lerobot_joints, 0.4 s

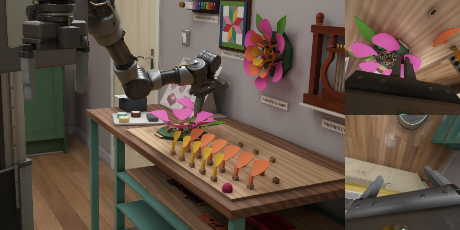R joints 124 36 -118 108 -75 24 159, 505 -278 1261, 0 0 -100, 0 100 0, 110. L joints -9 35 53 83 34 -114 92, 140 768 988, -25 9 -96, 0 -100 -9, 9. Torso joints 927. Base. Camera 1203 -893 1432, -57 79 -23, 81 59 2
{"right_j1.pos": 124.0, "right_j2.pos": 35.6, "right_j3.pos": -117.7, "right_j4.pos": 108.2, "right_j5.pos": -75.1, "right_j6.pos": 23.7, "right_j7.pos": 159.0, "right_grip.pos": 100, "left_j1.pos": -9.4, "left_j2.pos": 35.4, "left_j3.pos": 53.3, "left_j4.pos": 82.5, "left_j5.pos": 33.6, "left_j6.pos": -114.5, "left_j7.pos": 91.9, "left_grip.pos": 9, "t1.pos": 927.4, "forward.pos": 0.0, "left.pos": 0.0, "turn_left.pos": 0.0}

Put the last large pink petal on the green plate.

{"right_j1.pos": 124.0, "right_j2.pos": 35.6, "right_j3.pos": -117.7, "right_j4.pos": 108.2, "right_j5.pos": -75.2, "right_j6.pos": 23.7, "right_j7.pos": 159.0, "right_grip.pos": 100, "left_j1.pos": -10.0, "left_j2.pos": 34.1, "left_j3.pos": 68.2, "left_j4.pos": 79.0, "left_j5.pos": 16.8, "left_j6.pos": -115.3, "left_j7.pos": 111.7, "left_grip.pos": 8, "t1.pos": 927.2, "forward.pos": 0.0, "left.pos": 0.0, "turn_left.pos": 0.0}
